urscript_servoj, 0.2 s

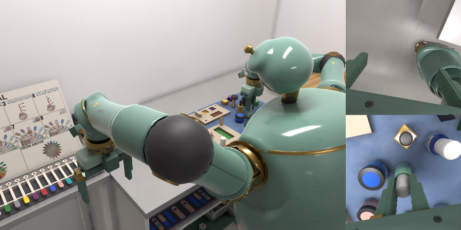R joints 125 71 -116 108 124 -98 65, 484 -387 63, 0 0 -100, 0 -100 0, 20. L joints 37 139 -24 126 156 -85 33, 328 437 217, 0 0 -100, 0 -100 0, 110. Torso joints 203. Base. Camera -184 672 745, 64 -56 -52, -66 -75 0
servoj([2.1876, 1.2361, -2.0331, 1.8860, 2.1662, -1.7080, 1.1376]) # right
rq_move(209) # right
servoj([0.6458, 2.4225, -0.4156, 2.1933, 2.7190, -1.4759, 0.5724]) # left
rq_move(0) # left
set_torso([0.203])
set_base([0.000, 0.000, 0.0000])

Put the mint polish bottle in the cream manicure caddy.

servoj([2.2296, 1.2368, -2.0208, 1.8844, 2.2216, -1.7691, 1.1607]) # right
rq_move(255) # right
servoj([0.6467, 2.4224, -0.4165, 2.1934, 2.7188, -1.4759, 0.5720]) # left
set_base([0.000, 0.000, -0.0002])
